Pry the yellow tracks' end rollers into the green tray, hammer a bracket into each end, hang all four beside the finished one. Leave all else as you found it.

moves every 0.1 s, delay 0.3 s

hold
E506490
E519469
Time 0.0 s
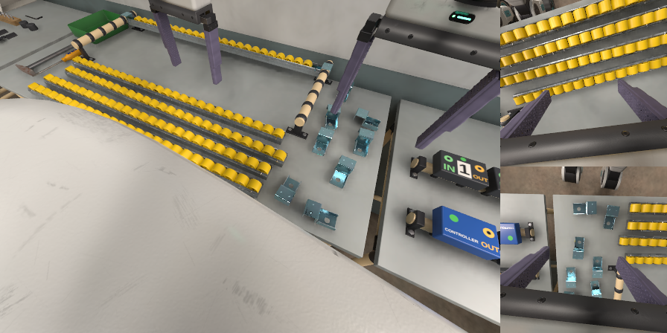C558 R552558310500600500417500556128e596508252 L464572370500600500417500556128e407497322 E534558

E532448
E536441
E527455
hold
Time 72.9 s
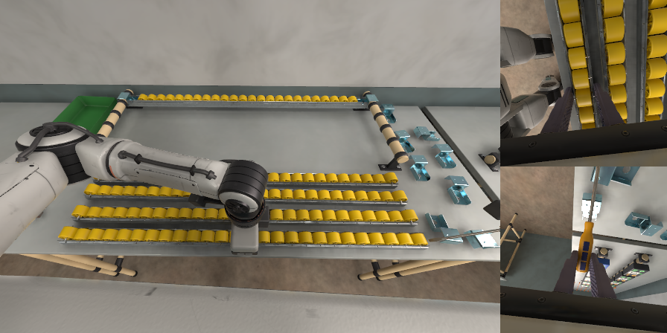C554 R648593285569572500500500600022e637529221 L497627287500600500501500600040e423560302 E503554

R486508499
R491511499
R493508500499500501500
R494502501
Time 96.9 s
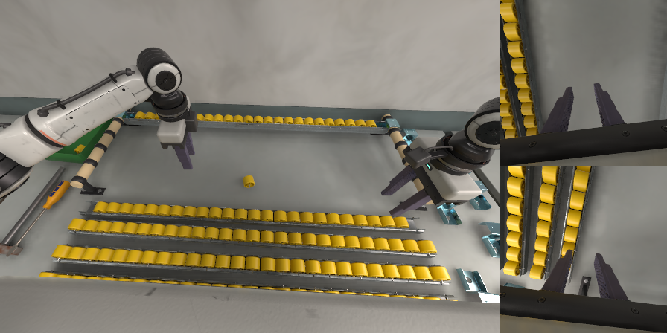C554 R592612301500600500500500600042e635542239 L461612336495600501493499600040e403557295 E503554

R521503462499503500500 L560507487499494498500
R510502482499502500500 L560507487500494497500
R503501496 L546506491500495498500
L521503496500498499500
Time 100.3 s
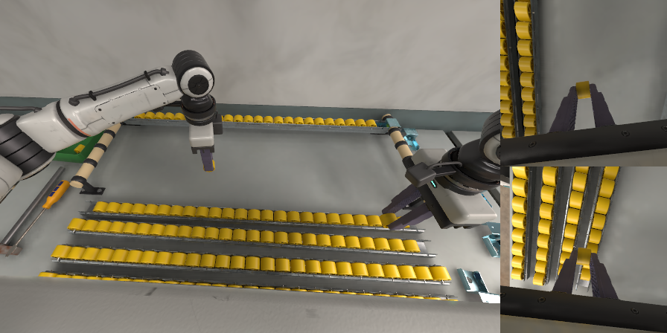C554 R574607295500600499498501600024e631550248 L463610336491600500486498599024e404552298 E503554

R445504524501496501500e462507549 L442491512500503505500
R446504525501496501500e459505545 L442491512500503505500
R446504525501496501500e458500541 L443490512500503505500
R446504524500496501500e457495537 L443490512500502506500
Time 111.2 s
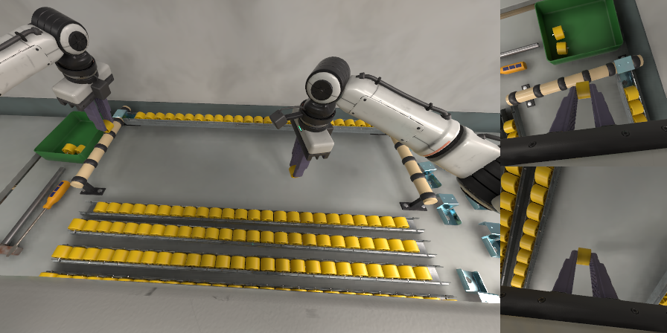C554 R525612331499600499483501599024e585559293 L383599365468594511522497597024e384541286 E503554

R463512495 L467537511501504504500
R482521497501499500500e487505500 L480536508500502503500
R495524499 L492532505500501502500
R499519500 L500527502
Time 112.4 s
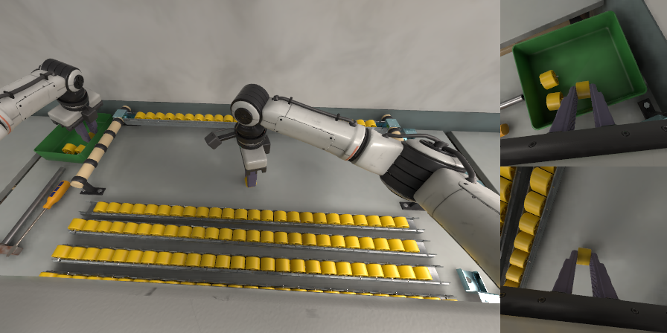C554 R499623329500600500479500598024e566563296 L359623373460591513531500595024e391548290 E503554

R500500500500500500518 L500500500500500500516
hold
hold
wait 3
R500499500
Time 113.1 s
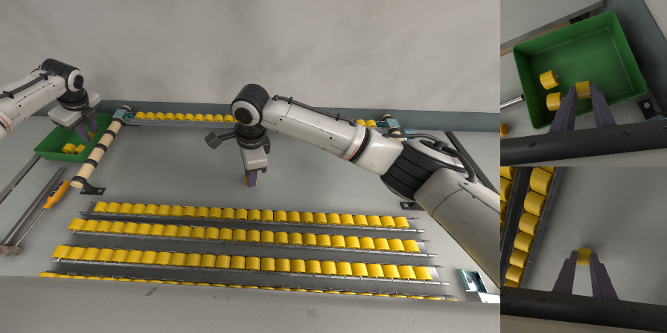C554 R499623329500600500479500598036e567563296 L359623373459591513531500595040e391548290 E503554

R504488501 L503486500500500499500
R510475502 L507469499
R527478505500501502500 L521461494500498498500
R546490507500502502500 L538464488501496496500
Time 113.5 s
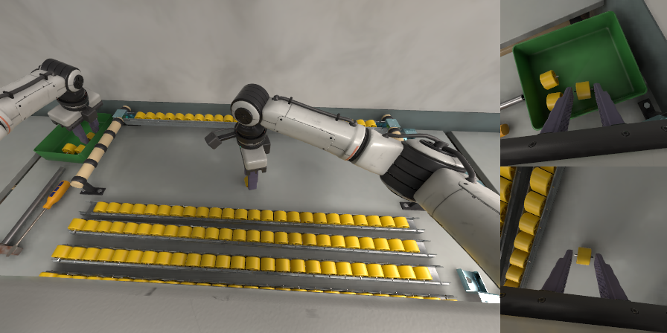C554 R499623329500600500479500598042e567562296 L359622372460591513531500595040e391548290 E503554

R557498508500503502500 L550472484501495495500
R558499505499503502500e550497483 L554480482500494495500
R558499501499502502500 L556490481499494494500
R558499498500502503500 L559499481499494493500
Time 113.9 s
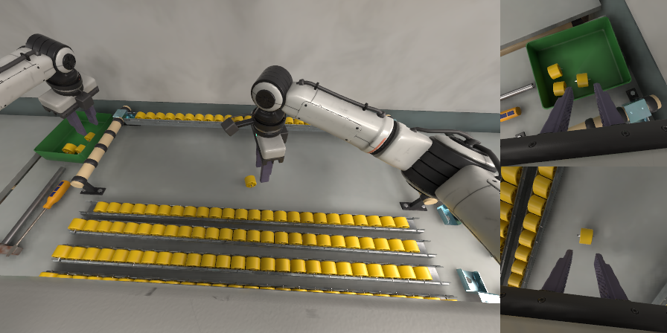C554 R514615331498600501481499598042e582560293 L370607369463592513527497596040e385543286 E503554

R557499494500502503500 L561505481499494494500e506503505
R556499490500503502500 L561507481500493494500
R555499485499503502500 L560508481500493494500
R554499481499503502500 L560509480499494493500
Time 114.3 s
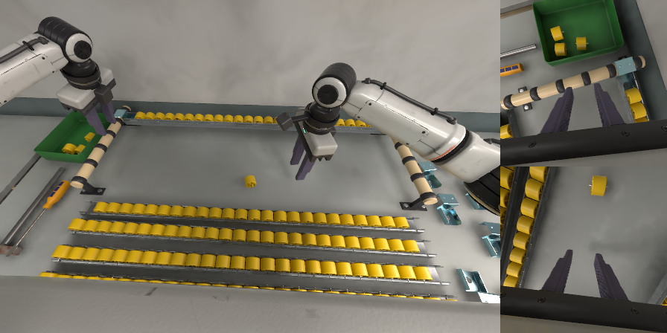C554 R539615331493600501484498599042e604559282 L395603361470595510519495598040e385544286 E503554

R553498477499503502500e539484457 L560508481499494493500
R551498472500502502500e536480454 L560508481499494494500
R548498468500502503500 L560508481499494494500
R545499464499503503500 L559508481499494494500
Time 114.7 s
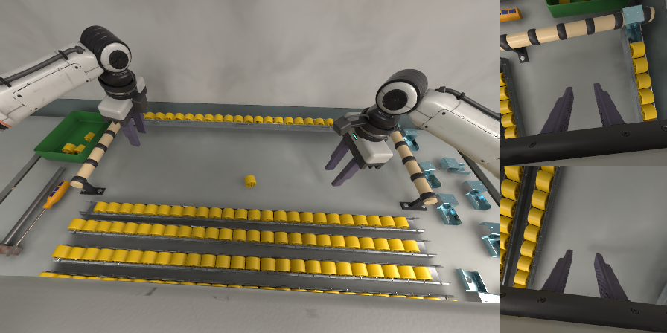C554 R563614324490599501489498599042e621555265 L421606353477597508509494599040e391548290 E503554

R542498461499503503500 L559508481499494494500
R539498458499503503500 L559508481499493495500
R535498454499503502500 L559507481499493495500e530509512
R531498451499503502500 L559508481499494494500
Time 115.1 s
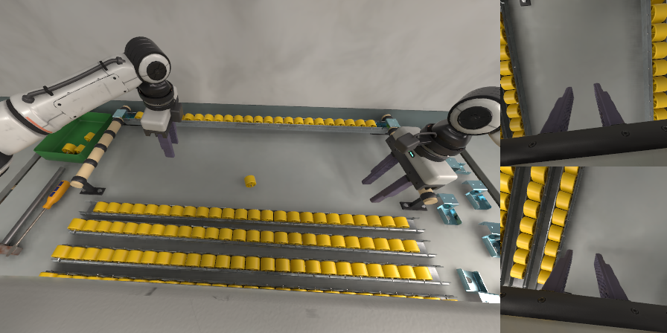C554 R583613310486599501493498600042e634544242 L447610345485599505499494600040e401553295 E503554

R526498448499503503500 L559508481498494494500
R522498446499503504500 L559508482498494494500
R517498444499504503500e483456454 L559507482499494494500
R511499443499504503500e479462455 L557507482499494495500
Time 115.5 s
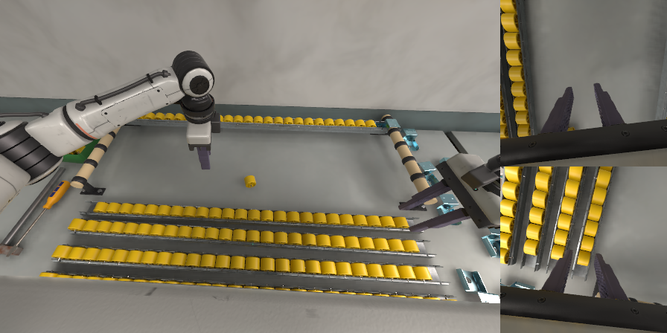C554 R598613290482598501497498600042e636524218 L473613337492600503489496599040e415558300 E503554

R505501442499503504500e476466459 L539505488499496496500
R501502443498503504500e475471464 L515502495
R499502461
R499500485
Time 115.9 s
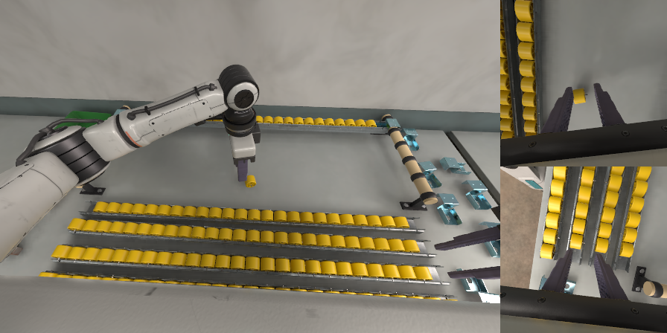C554 R604612265477597502503499600042e627506198 L498616329499600500480500598040e430562302 E503554

L500500501500500500500
hold
R500501500 L500500500
R501503499500500495500 L500506500
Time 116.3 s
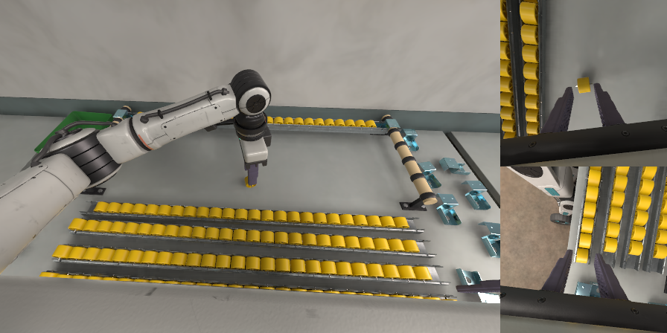C554 R604613252474597501505500600042e622501192 L499617329501600500479500598040e430562302 E503554

R502507499499500489500 L499514501
R501509499499499487500 L499516501
R500511499500499490500 L499515501
R500514500500500495500 L500510500
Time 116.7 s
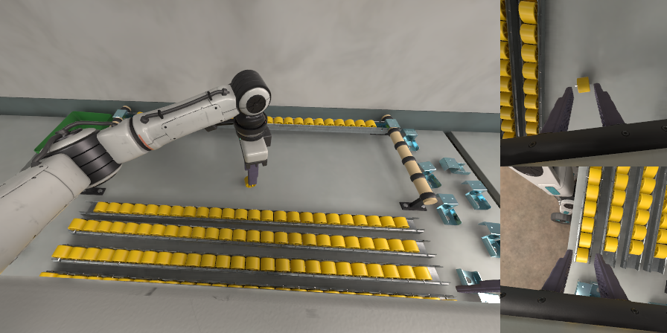C554 R604614252479598501505500600042e623500194 L499619329500600500479500598040e430563301 E503554

R500516500500500498500
R501512500
hold
R500500500
